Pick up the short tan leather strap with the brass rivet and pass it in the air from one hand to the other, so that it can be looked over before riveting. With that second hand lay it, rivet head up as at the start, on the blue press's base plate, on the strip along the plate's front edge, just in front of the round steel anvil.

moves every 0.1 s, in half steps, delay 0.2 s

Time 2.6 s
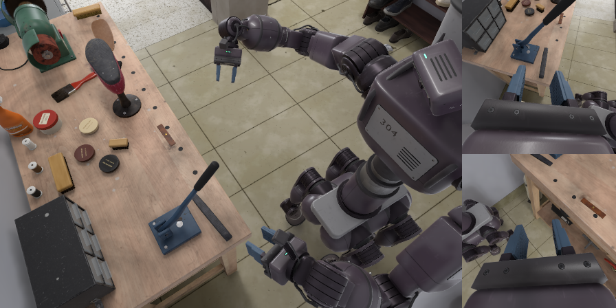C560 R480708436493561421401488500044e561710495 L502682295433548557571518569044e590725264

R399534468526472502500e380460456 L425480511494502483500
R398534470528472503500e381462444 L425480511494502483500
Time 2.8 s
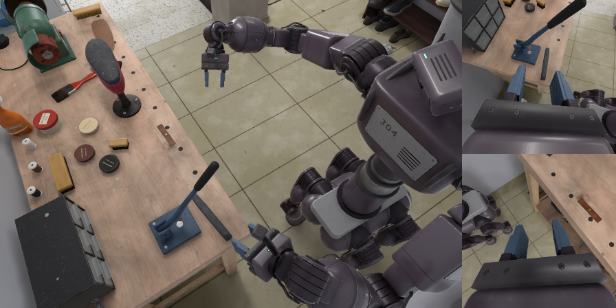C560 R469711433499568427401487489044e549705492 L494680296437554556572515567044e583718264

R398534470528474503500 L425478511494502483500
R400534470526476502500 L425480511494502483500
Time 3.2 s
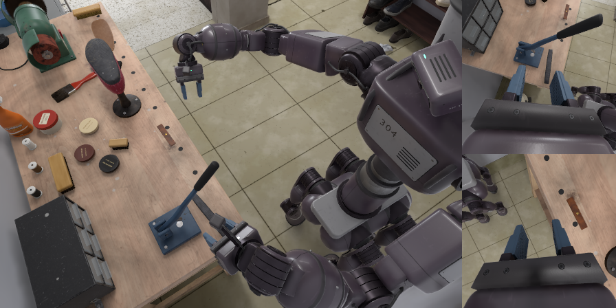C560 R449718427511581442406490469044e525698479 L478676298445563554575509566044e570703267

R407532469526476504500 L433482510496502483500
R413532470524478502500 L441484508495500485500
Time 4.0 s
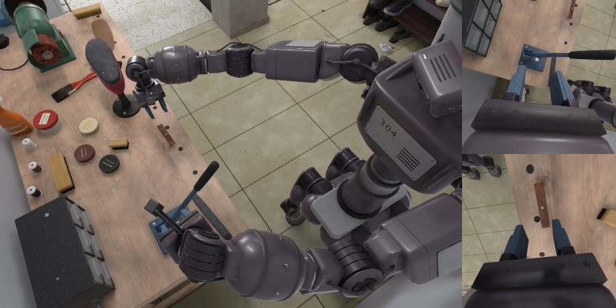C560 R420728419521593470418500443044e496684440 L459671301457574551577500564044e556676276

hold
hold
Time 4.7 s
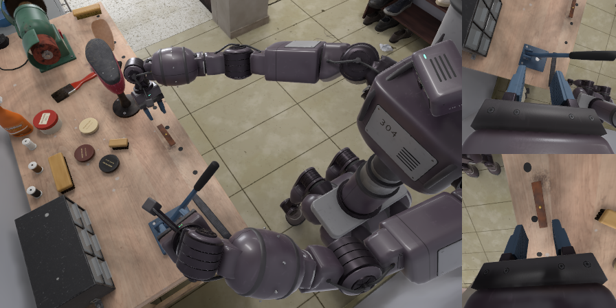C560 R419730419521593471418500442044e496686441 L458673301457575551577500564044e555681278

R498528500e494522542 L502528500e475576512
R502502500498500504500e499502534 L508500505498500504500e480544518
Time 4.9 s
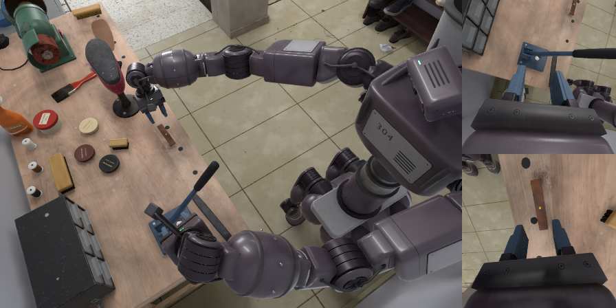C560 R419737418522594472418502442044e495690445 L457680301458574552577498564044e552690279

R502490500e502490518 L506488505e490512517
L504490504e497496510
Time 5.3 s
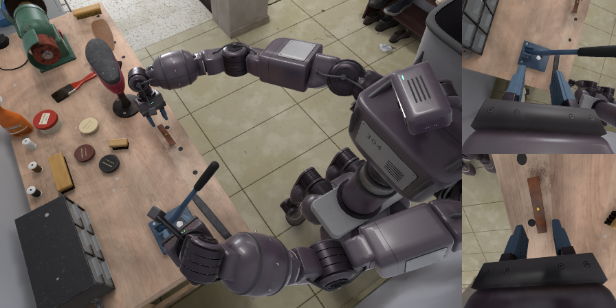C560 R419737418520594471418500442044e495689450 L458680301457574551577501564044e550695282

hold
R500506500
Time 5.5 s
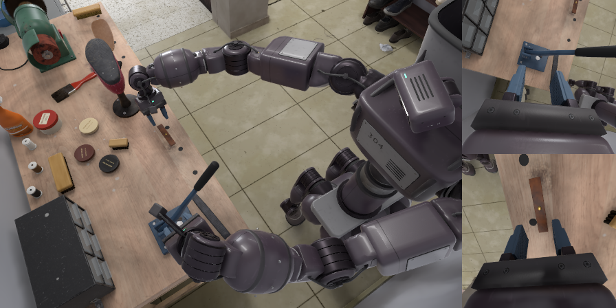C560 R419738418520594471418500442044e495690450 L458681301457574551577500564044e550696282

R500516500
R498538498
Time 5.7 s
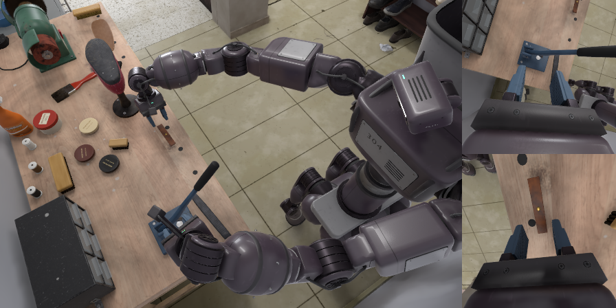C560 R419738418520594471418500442044e495690450 L458681301457574551577500564044e550696282

R498552498
R500552498498500498500
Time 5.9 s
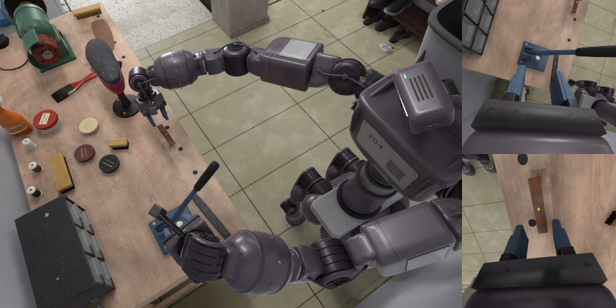C560 R419740418520594471418500442044e495691449 L459681301457574551577500564044e550696281

R500544498
R500532498
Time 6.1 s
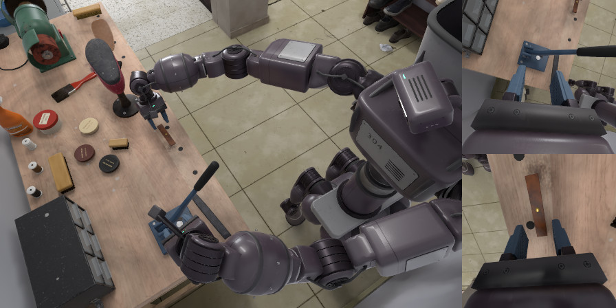C560 R419746418521593471418500442044e494694447 L458681301457574551577500564044e550696281

R500524498
R500512500
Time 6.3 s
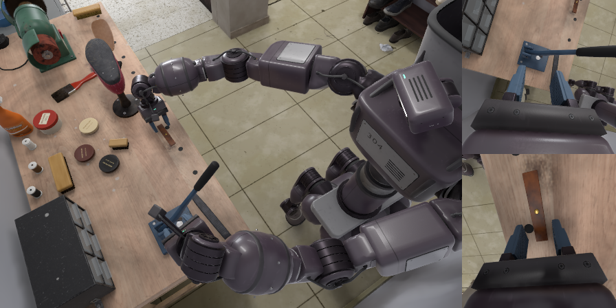C560 R419750418521593470418500442044e494695446 L458681301457574551577500564044e550696282

hold
hold
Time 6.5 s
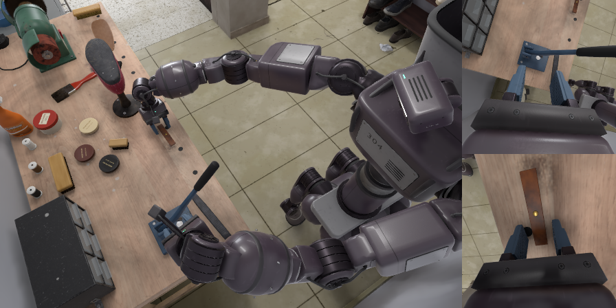C560 R419751417521593470418500442044e494695445 L459681301457574551577500564044e550696281

R500508500500500500460
R500508500500500500460
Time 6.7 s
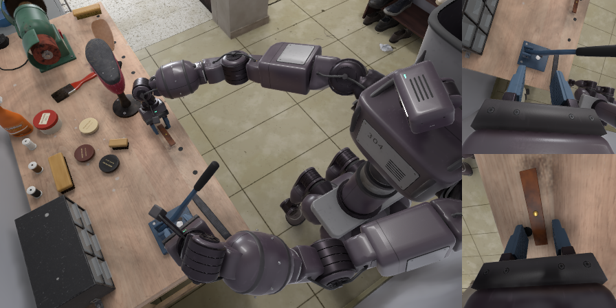C560 R419751417521593470418500442044e494695445 L459681301457574551577500564044e550696281

R500508500500500500460
hold
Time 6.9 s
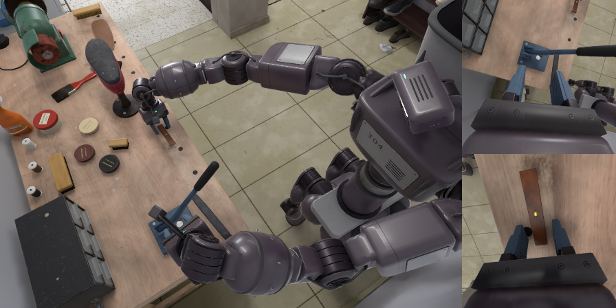C560 R419751417521593471418500442044e494695445 L459681301457574551577500564044e550696281

R500508500500500502468
hold
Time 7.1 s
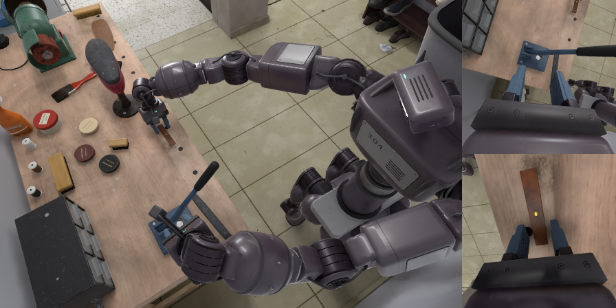C560 R419751418521593471418501442025e494695445 L459681301457574551577500564044e550696282

hold
hold
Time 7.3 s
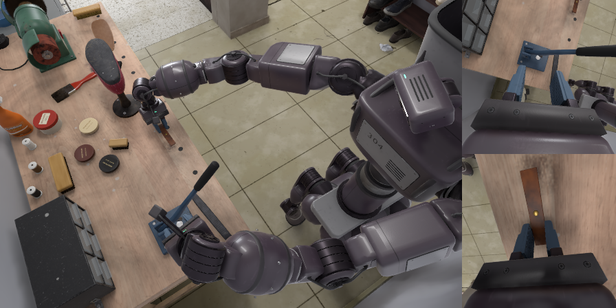C560 R419751418521593471418500442022e494695446 L459681301457574551577500564044e550696281

R500494500
R500476500 L498500502
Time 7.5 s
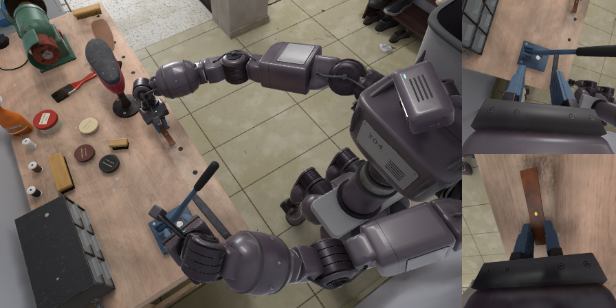C560 R419751418521593471418500442022e494695446 L459681301457574551577500564044e550696281

R504442502 L498500504
R508412503 L500498504
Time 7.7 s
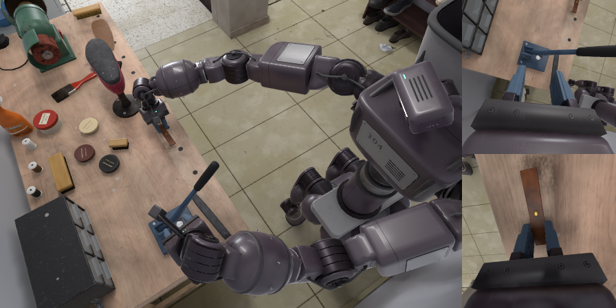C560 R419750418521593471418500442022e495695447 L458681301457574551577500564044e550696281

R510392503 L500500504
R511388495498500498500 L495502506
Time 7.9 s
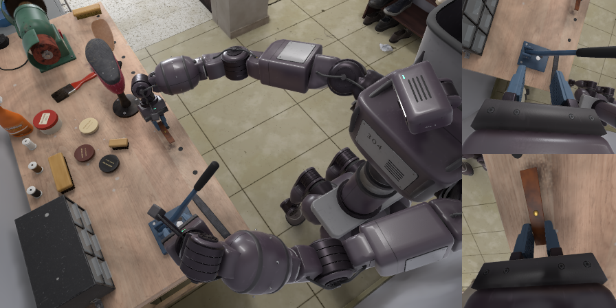C560 R420741418520594471418500442022e495691450 L458681302457574551577500564044e550696282

R512388479 L493504507
R518390464496498498500 L495502510
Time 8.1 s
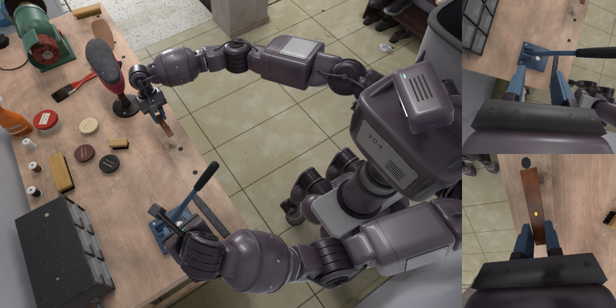C560 R421730418520593471418500442022e496686453 L458681302457574551577500564044e550695282

R519400446496498496500 L495500510
R521412430494498495500 L493502509
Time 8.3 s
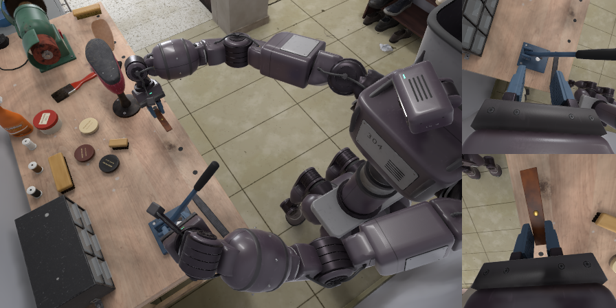C560 R423719414521593470418500442022e496681454 L457681303457574551577500564044e549695283

R523430410494496495500 L491502511
R526444400494496495500 L493502513
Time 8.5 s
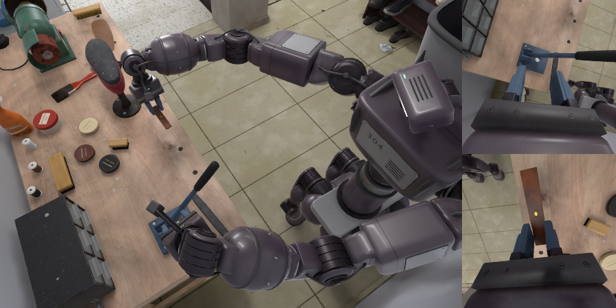C560 R425709408523592469419500442022e495678453 L457681304457574551577500564044e549694283

R524458392495496493500 L492498515
R525470390493498493500 L491500515
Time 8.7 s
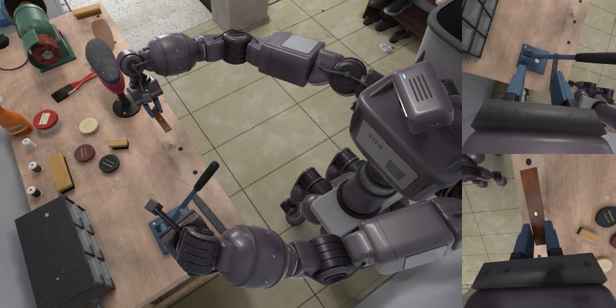C560 R427703398524591467420500441022e493677450 L456681305457574551577500564044e549694284

R523482386493498493500 L489502515
R523488384492496495500 L491502513
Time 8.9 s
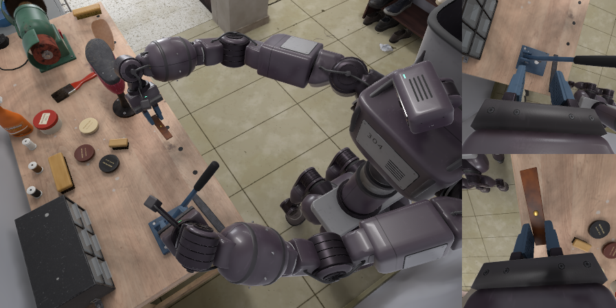C560 R430700387527590466420501440022e491677444 L455681307457574551577500564044e548693285

R523494382492496495500 L493500511
R523500384492498495500 L493500509
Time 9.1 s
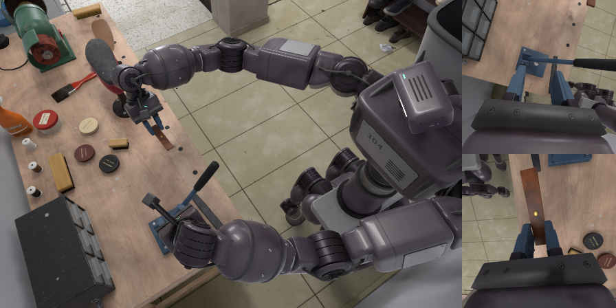C560 R432699375529589464421501439022e489678439 L454681308457574551577500564044e548693286

R521504383492498495500 L493500511
R521504383492496495500 L495500512
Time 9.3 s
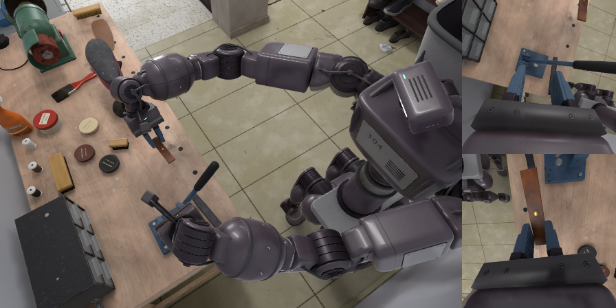C560 R435698363531587462421501438022e487680432 L453681309457574551577500564044e548692287

R523502384492496495500 L495500508
R523502386492498495500 L497502506
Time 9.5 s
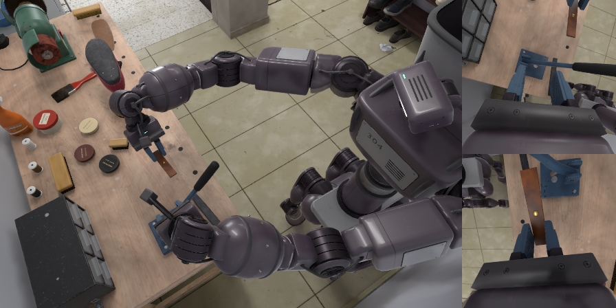C560 R437699351533586460422500437022e486681424 L453681310457574551577500564044e547691287

R520502391494498495500 L497500506
R518504401494498495500 L498502504
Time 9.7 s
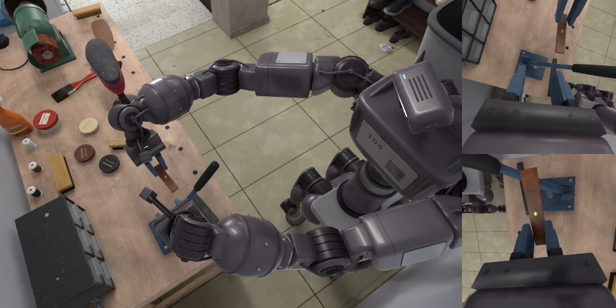C560 R439699340535584458423500436022e485682416 L452681311457574551577500564044e547691288

R513502425 L498502502
R511502453496498498500
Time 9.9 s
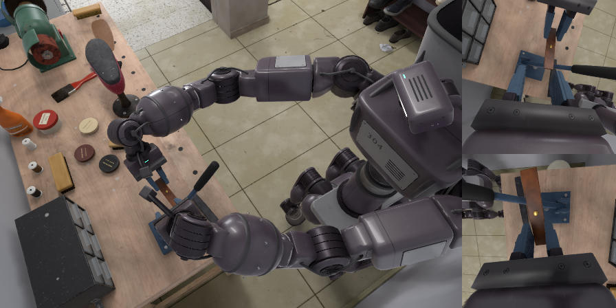C560 R441699329536583457424500436022e485682408 L452681312457574551577500564044e547691288

R504500480
L500500502
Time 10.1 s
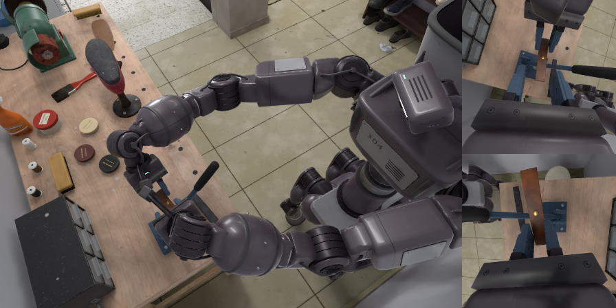C560 R442699324537582457424500435022e485681404 L452681312457574551577500564044e547691288

R500500500
R500500500
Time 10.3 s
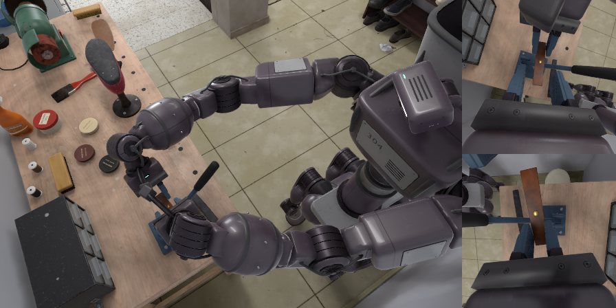C560 R442699323538582456424500435022e485682403 L452681312457574551577500564044e547691288

hold
L500504502
L498516504
L497530508
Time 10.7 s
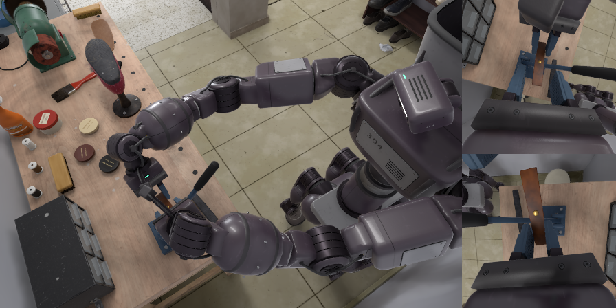C560 R442699323538582456424500435022e485682403 L452681312457574551577500564044e547691288

L497544510
L497546510
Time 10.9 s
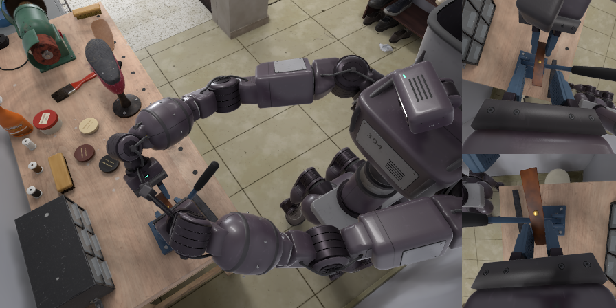C560 R442699323538582456424500435022e485682403 L452683312457574551577500564044e547693289

L499540506500500498500
L500522502
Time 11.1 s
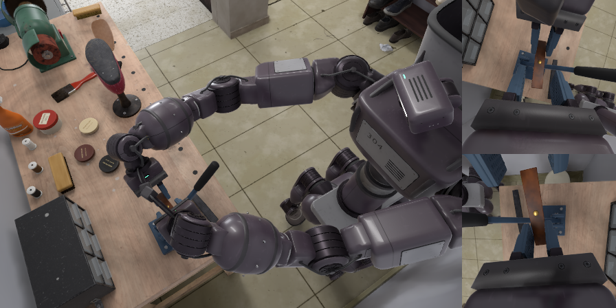C560 R442699323538582456424500435022e485682403 L451688313457574551577500564044e548696289

L500510500
hold
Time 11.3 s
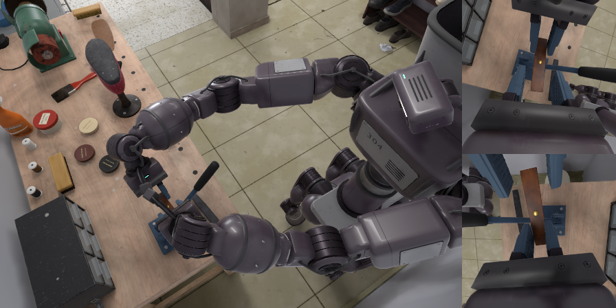C560 R442699323538582456424500435022e485682403 L451691314457575551577500564044e548697290

hold
L500500500500500500460
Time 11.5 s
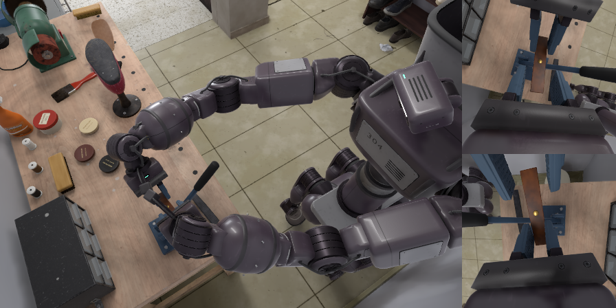C560 R442699323538582456424500435022e485682403 L451692314457575551577500564044e548697290

L500500500500500500460
L500500500500500500460
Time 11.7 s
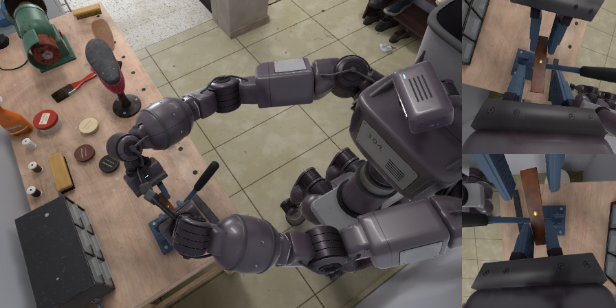C560 R442699323538582456424500435022e485682403 L451692314457575551577500564044e548697290

L500500500500500500460
hold
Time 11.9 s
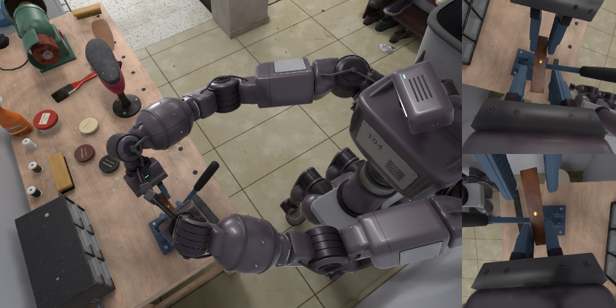C560 R442699323538582456424500435022e485682403 L451692314457575551577500564026e548697290

hold
hold
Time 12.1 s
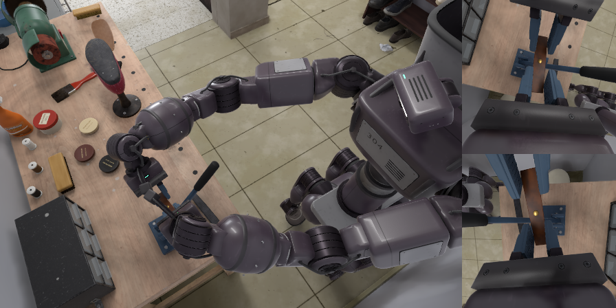C560 R442699323537582456424500435022e485682403 L451692314458575551577500564022e548697290

hold
hold
hold
R500500500500500500522
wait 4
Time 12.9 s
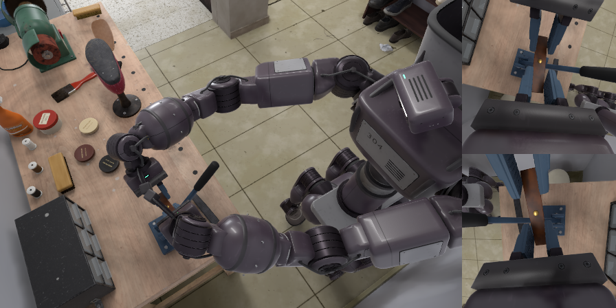C560 R442699323537582456424500435031e485682403 L451692314458575551577500564022e548697290

hold
R498500504 L505502494
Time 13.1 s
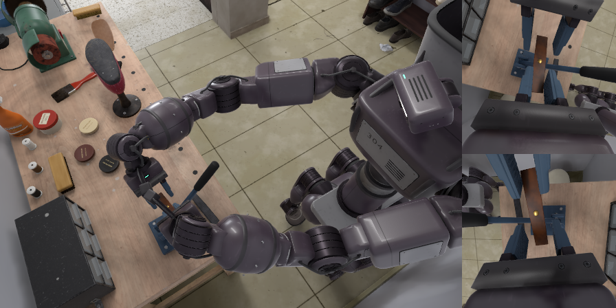C560 R442699323537582456424500435044e485682403 L451692314457575551577500564022e548697290

R491498511 L512506483
R481494526 L522514464
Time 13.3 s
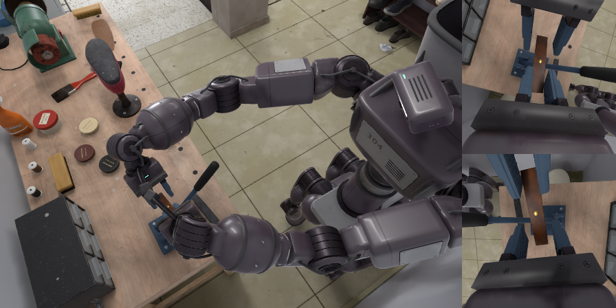C560 R442699323538582456424500435044e485682403 L452692314457575551577500564022e548698290

R472490543 L536524443
R471490568 L547542432502502502500
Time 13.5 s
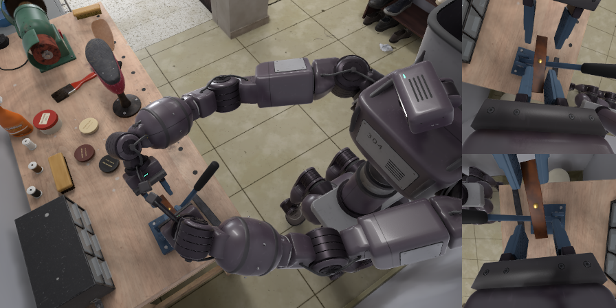C560 R441699325538582456424500435044e485681404 L453693311457575551577500564022e550700288

R482488587 L553560431506504505500
R495490592 L551580449510506505500
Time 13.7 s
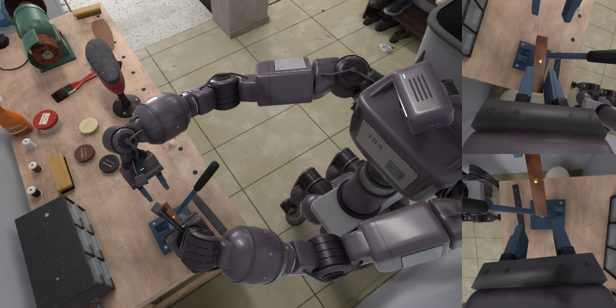C560 R437698332537582456424500435044e484680407 L458697304457574552577500564022e553707284

R504492585 L545594472511508507500
R510496565 L537604493515512509500
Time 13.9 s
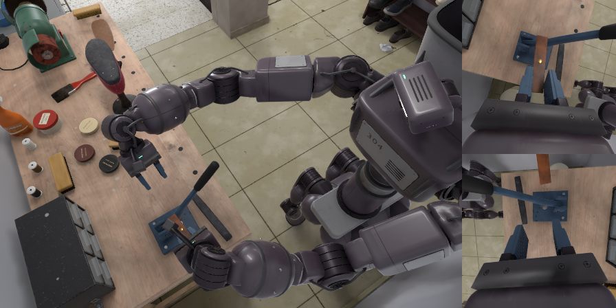C560 R437697341537582456424500435044e484680415 L463704298456572555578500563022e558715281

R508496545 L532610505517514512500e553582509
R504498524 L523606514517512512500e549568513
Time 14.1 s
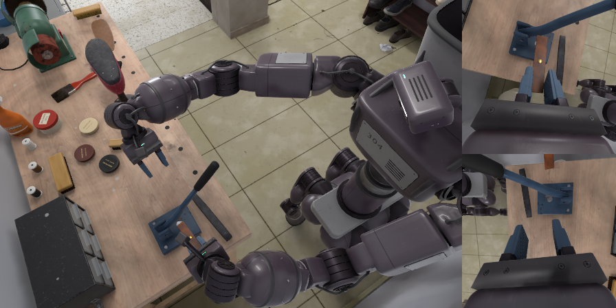C560 R438696348537582456424500435044e485681421 L467715297456567560580499560022e563724282

R501500508 L512596525515510511500
L492574537511508509500
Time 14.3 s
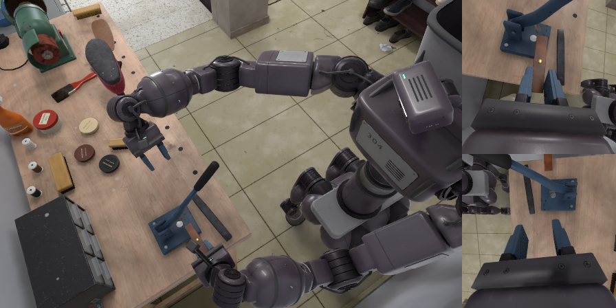C560 R438696351537582456424500435044e486681424 L470726298456562566583499556022e568732283

L475550550
R500500500 L459528554502502502500
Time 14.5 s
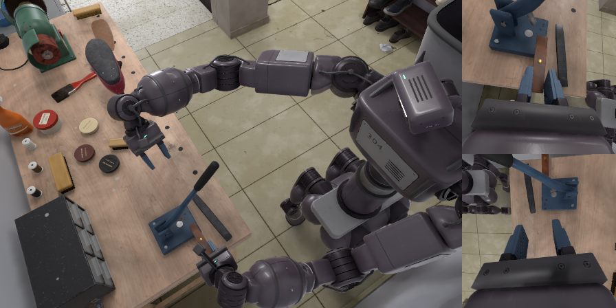C560 R438696351538582456424500435044e486681425 L470734301456557570585500553022e570735286

L452516558
L457510550
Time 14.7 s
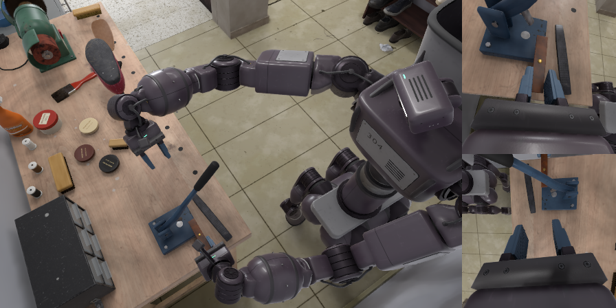C560 R438696351538582456424500435044e486681424 L466737307457556571585500552022e568734289

L468508539
L482504522
